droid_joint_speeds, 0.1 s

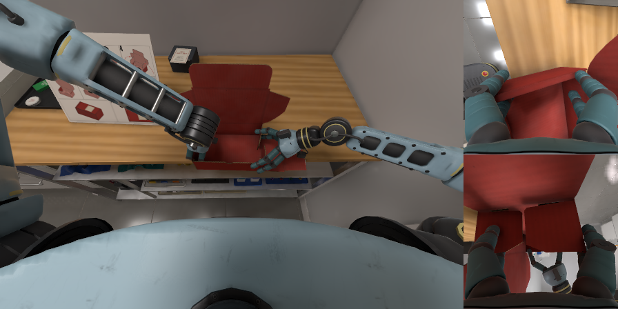R joints 55 74 -79 129 -77 36 46, 366 -96 898, 11 76 -64, -98 18 4, 112, tips 19 -70 129, 19 69 129, -19 69 129, -19 -69 130. L joints 124 16 -132 129 -102 65 98, 394 109 903, 39 21 -90, 91 -22 34, 98, tips 19 59 130, 19 -56 130, -19 -52 133, -19 56 131. Torso joints 678. Base. Head 0 63. Camera 111 -2 1358, 46 0 -89, -1 -100 0

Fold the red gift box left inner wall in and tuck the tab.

[0.03, 0.00, -0.04, 0.00, 0.02, -0.01, -0.01, 0.00, 0.000, 0.000, 0.000, 0.000, 0.000, 0.000, 0.000, 0.000, 0.000, 0.000, 0.000, 0.000, -0.25, 0.50, 0.43, -0.86, 1.70, 0.36, -1.85, 0.23, 0.000, 0.000, 0.000, 0.000, 0.000, 0.000, 0.000, -0.015, -0.015, 0.000, 0.000, 0.000, -0.001, 0.000, 0.000, 0.00, 0.00, 0.00]
